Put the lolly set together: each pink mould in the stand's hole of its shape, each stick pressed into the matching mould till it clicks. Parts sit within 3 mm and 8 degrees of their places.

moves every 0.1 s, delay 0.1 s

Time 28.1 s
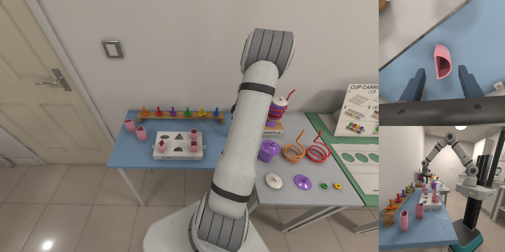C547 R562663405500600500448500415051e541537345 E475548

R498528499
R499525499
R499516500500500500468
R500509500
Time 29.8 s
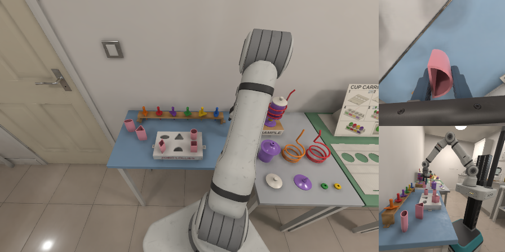C547 R560661404500600501429501430028e540535343 E475548

R475462492500532501500
R466470489500533500500
R459481487500533500500
R455491485499532501500
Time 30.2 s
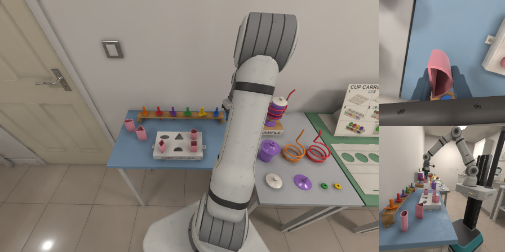C547 R550644401501600501404501472028e532526332 E475548

R454497485499532501500
R453500485500533501500
R453500485500533501500
R453500485500532501500
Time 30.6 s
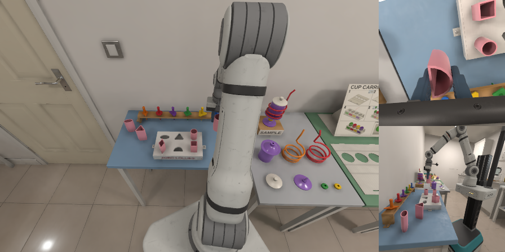C547 R530642394501600500402500521028e523521326 E475548

R453500485500532500500
R453500485500533500500
R453501485500533501500
R454504485500533501500
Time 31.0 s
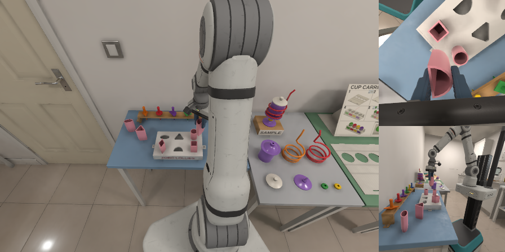C547 R507642387501600500428501569028e513519321 E475548

R457512486500533501500
R460521487500532501500
R470532490500532501500
R480539494500531501500
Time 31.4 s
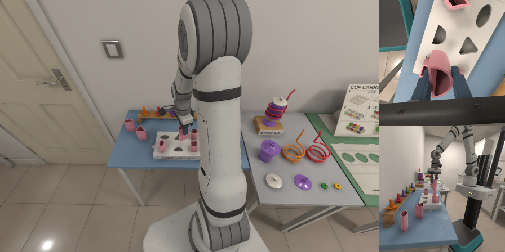C547 R488649381501600500469500595028e505521324 E475548

R490534497500524501500
R496523499500516500500
R499511499501508500500
hold
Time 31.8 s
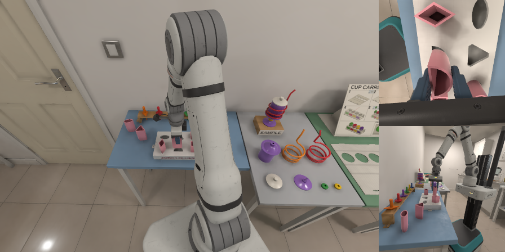C547 R484662380500600499501501600028e501526332 E475548

hold
R500499500500500500500
R500501500
R502504498
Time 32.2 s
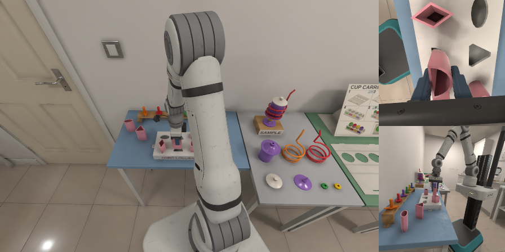C547 R484662379500600500502500600028e501526332 E475548

R504508495
R503513496
R501516499
R501516500
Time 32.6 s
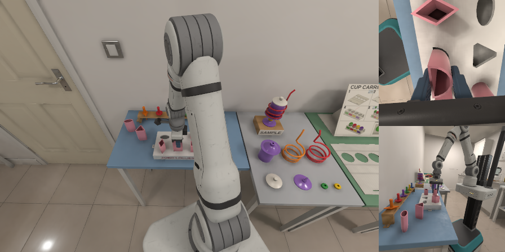C547 R485668378500600500501500600028e500528335 E475548

R501514500
R500511499
R500508500
R500504500
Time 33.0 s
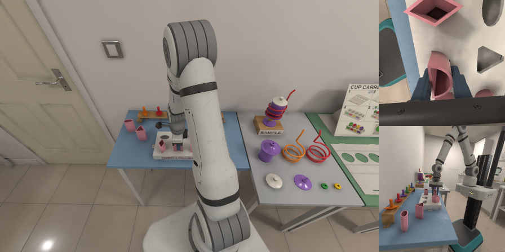C547 R486672378500600500502500600028e499531338 E475548

hold
hold
R500500500500500500513
R500499500
R500498500
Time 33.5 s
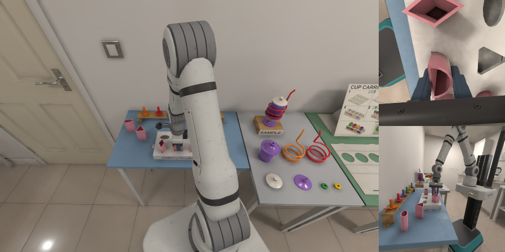C547 R486673378500600500501500600028e499531339 E475548

R500497500
R500491500
R500484500
R498476501
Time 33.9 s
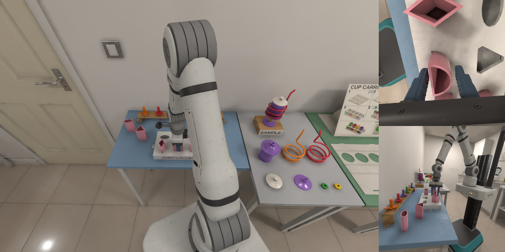C547 R486670378500600500501500600041e500529336 E475548

R493473503500500500510
R479480511500498500500
R465489520500497500500
R457496525500496500500
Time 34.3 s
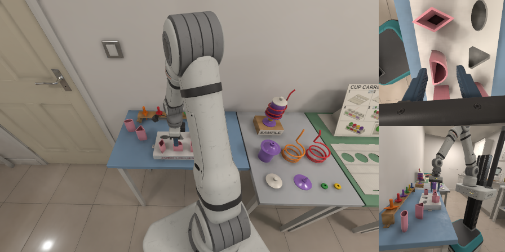C547 R479661382500600500500500600051e497527333 E475548

R454497526500496500500
R454498526500496500500
R454499526500496500500
R454499526500496500500
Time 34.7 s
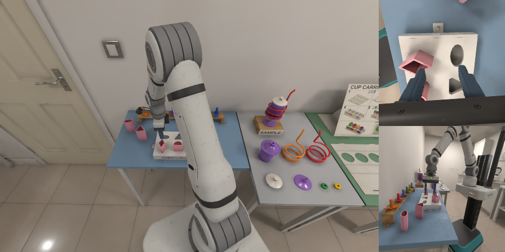C547 R459660393501600500494500600051e487535338 E475548

R454499526500496501500
R454500526500496501500
R454500526500496501500
R453500525501496500500
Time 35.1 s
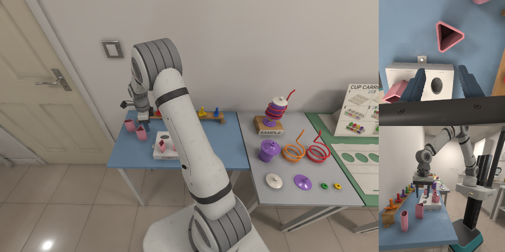C547 R441659403501600500488501599051e479542343 E475548

R454500525501496500500
R455501526500496501500
R457502525500496501500
R467503518
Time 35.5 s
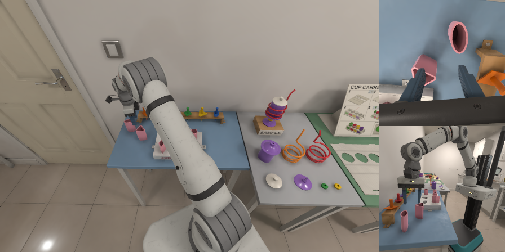C547 R419659416501600499481501598051e466561350 E475548

R479504511501498501500
R490502506
hold
R500499500500500500500
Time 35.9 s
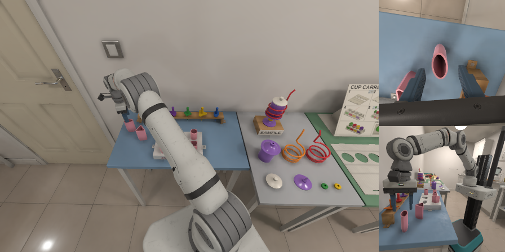C547 R411661420500600500479500598051e463568352 E475548

hold
hold
R503505499
R505511497500501500500
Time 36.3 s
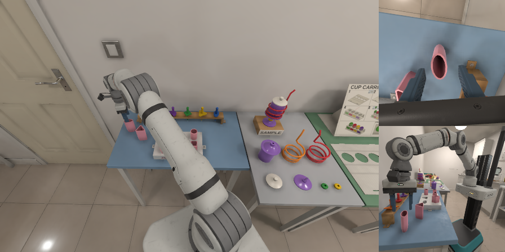C547 R411661420500600500479500598051e463568352 E475548

R505521498
R503528499
R501526499
R500517499500500500468
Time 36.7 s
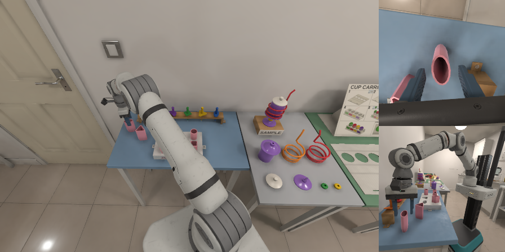C547 R412669420500600500480500598051e463570353 E475548

R500508499
R500504500
hold
R500500500
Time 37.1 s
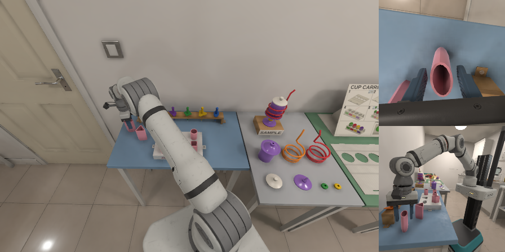C547 R412674419500600500480501598042e462573354 E475548

hold
hold
R500491500
R500481500
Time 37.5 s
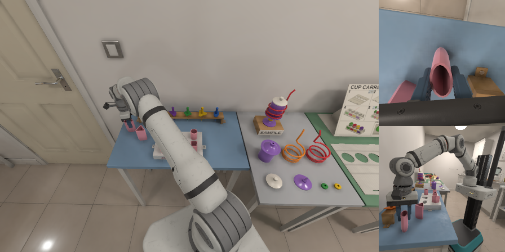C547 R412674419500600500480500598028e462573354 E475548

R502467499500502500500
R505457498500503500500
R511452496500504500500
R518456493500504500500
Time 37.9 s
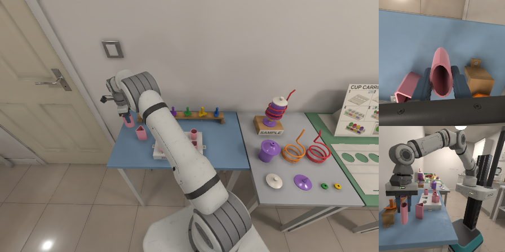C547 R414659419500600500483500599028e466562350 E475548

R529466488500504500500
R539478485500504500500
R545490483500504500500
R547499482499504499500
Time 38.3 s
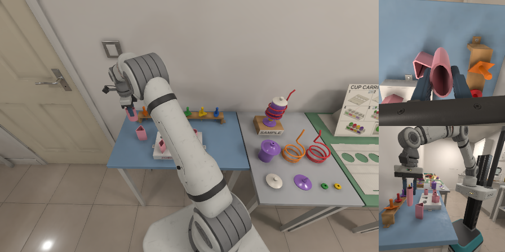C547 R428646414499600501489499599028e476545344 E475548

R547503481499504499500
R547505482500504500500
R546509482500504500500
R545514482499504499500
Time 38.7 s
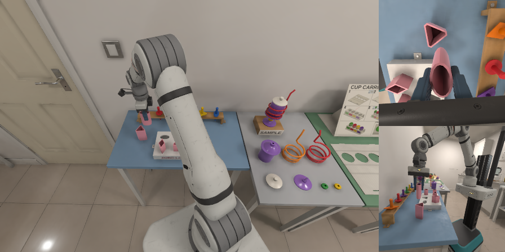C547 R448648406500600500495500600028e487535339 E475548

R540522484500503499500
R533527487500503500500
R520526492500503500500
R509520497
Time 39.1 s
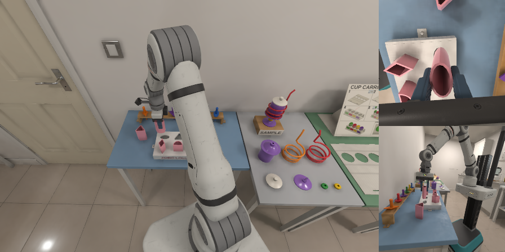C547 R464658399500600500500500600028e492534340 E475548

R502511499
hold
hold
R500505500
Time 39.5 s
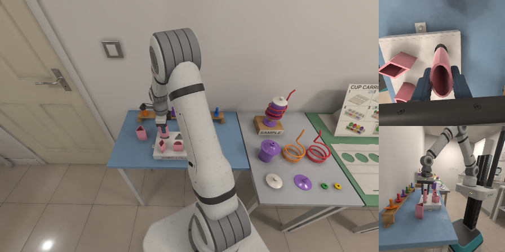C547 R466662399500600500501500600028e491536341 E475548

R501511500
R501515500
R501515500
R500515500
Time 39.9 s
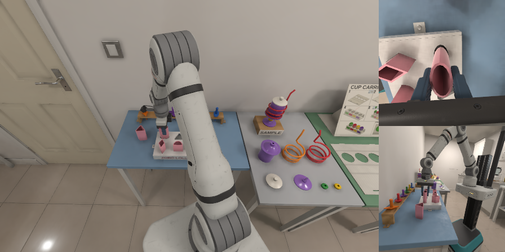C547 R466667399500600500501500600028e490539344 E475548

R500514499
R500511500
R500507500
R500504500
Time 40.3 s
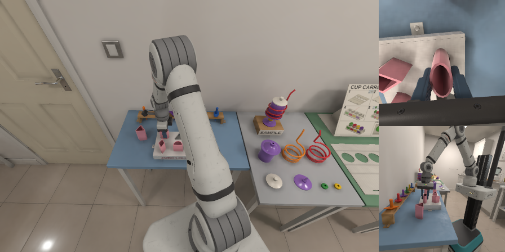C547 R466672399500600500501500600028e489541346 E475548

hold
hold
R500500500500500500513
hold
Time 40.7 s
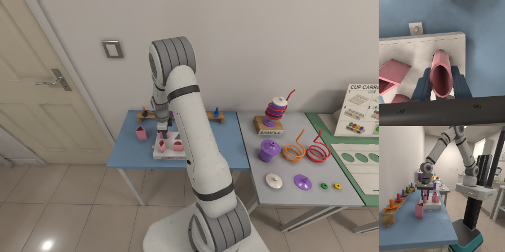C547 R466673399500600500501500600030e489541347 E475548

R500499500
R500497499
R500491499
R500484500
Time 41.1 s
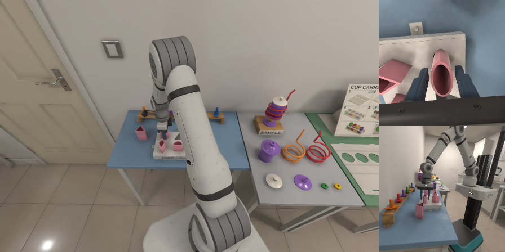C547 R466671399500600500501500600041e489540346 E475548

R499473501
R494466502500499500525
R479472504500498500500
R464484507500496500500
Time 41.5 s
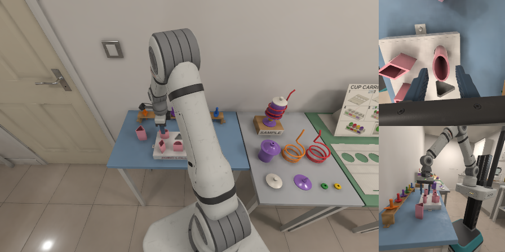C547 R461659400500600500500500600052e490535341 E475548

R455495510500495500500
R452500510500495500500
R451503510500496500500
R453505510500496500500
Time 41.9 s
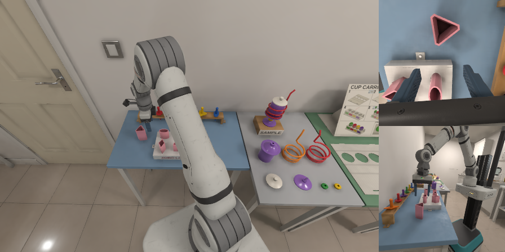C547 R441658404501600500493500600066e479542343 E475548

R465507507500497500500
R480507504500498501500
R492504502500499501500
hold
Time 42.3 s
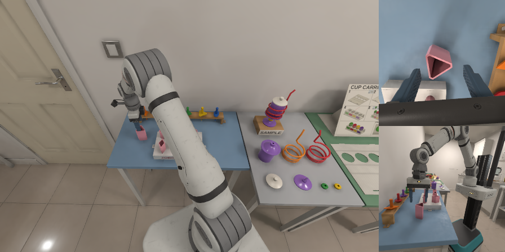C547 R431661406500600500489500599066e474548344 E475548

R499500500
hold
R501500500
R504504498
R506510497
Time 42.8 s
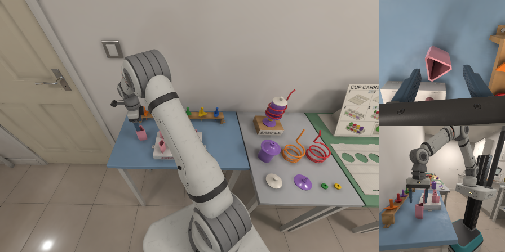C547 R431661406500600500489500599066e474548345 E475548

R505520498
R503528499500499500500
R501525499
R501517499500500500468
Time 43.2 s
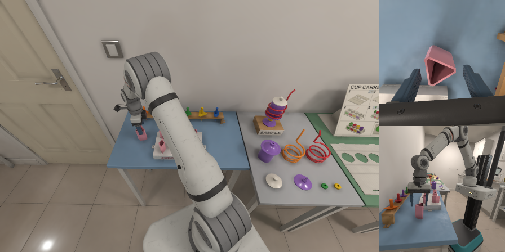C547 R433671405500600500488500599066e472552348 E475548

R500509500
R500505500
hold
hold
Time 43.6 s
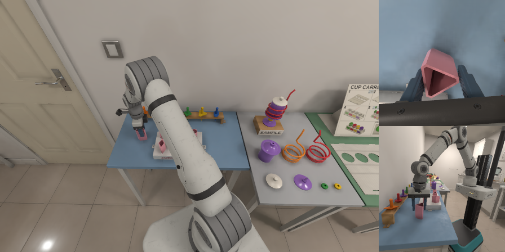C547 R433675405500600500488500599045e472554349 E475548

hold
R500491500
R501481500
R504467500500501500500
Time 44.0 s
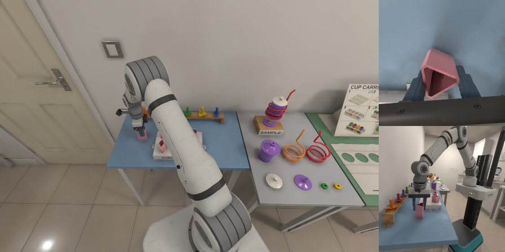C547 R433672405500600500488500599044e473552347 E475548

R510457499500502500500
R519455498500503500500
R529460496500503500500
R538469496
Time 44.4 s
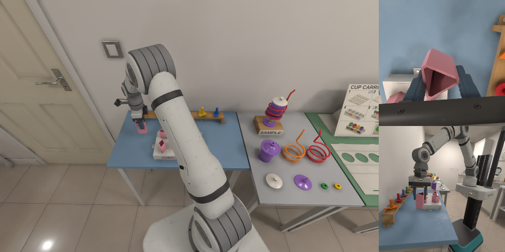C547 R439655405500600500492500600044e481540341 E475548

R544477496499502499500
R548486495499503499500
R551493495
R552498495500502500500
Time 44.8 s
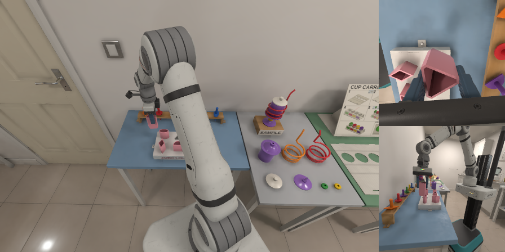C547 R459646403500600500495500600044e493531336 E475548

R550500495500503500500
R546503495
R540508495500502499500
R528524497500502499500
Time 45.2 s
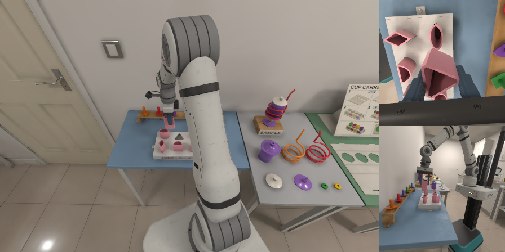C547 R480647400500600500498500600044e502527334 E475548

R516537499500502499500
R508535500500502500500
R503523499
R501510499
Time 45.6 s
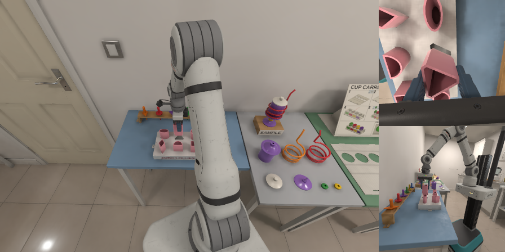C547 R486659400500600499501501600044e502532340 E475548

R499503500
hold
hold
hold
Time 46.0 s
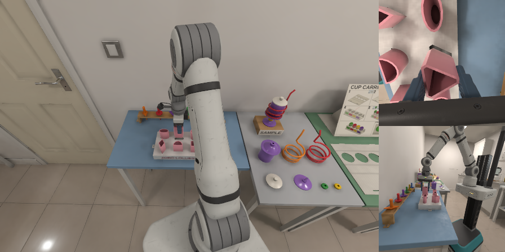C547 R486662400500600500501500600044e502533342 E475548

hold
R501505499
R501511499500501500500
R500515499
R500516500
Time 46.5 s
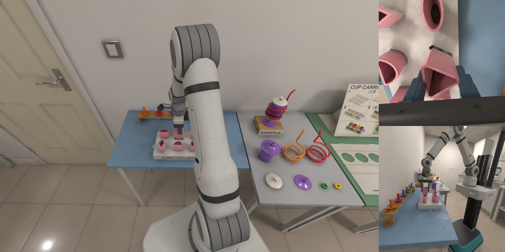C547 R486664400500600500502500600044e502534343 E475548

R500515500
R500513500
R500510500
R500508499
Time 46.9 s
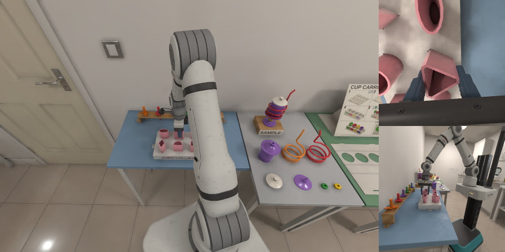C547 R486672400500600500502500600044e500538348 E475548

hold
R500501500
hold
hold
R500499500500500500513
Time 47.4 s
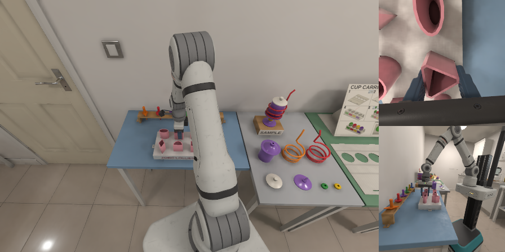C547 R486673400500600500502500600044e500539348 E475548

hold
R500498500
R500497500
R500492500
R500485500500499500500
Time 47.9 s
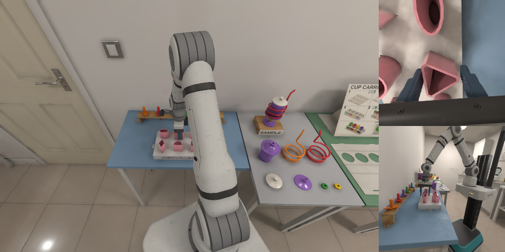C547 R486673400500600500502500600057e500539348 E475548

R501471501500495500500
R502460505500490500481
R504460517500482500500
R506467531500475500500
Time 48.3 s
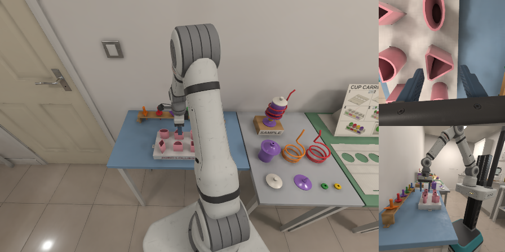C547 R487659402500600500491500600054e503532341 E475548

R508478541500471499500
R509487545500470499500
R510493547500471500500
R511497548500471500500
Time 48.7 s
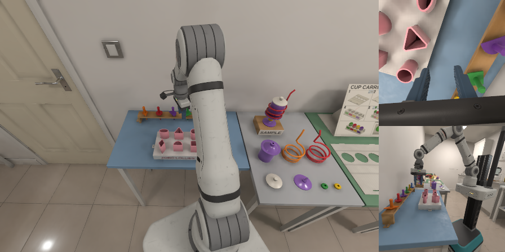C547 R490650420500600500449500586038e505538348 E475548

R510502547500471500500
R509506543500473500500
R506511529501479500500
R503513514501486500500
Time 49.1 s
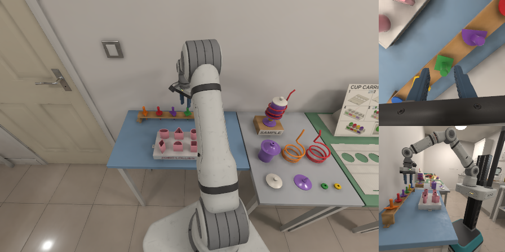C547 R494651439500600499419500559038e507550359 E475548

R501508504
R500503501
R500500500500500500500
hold
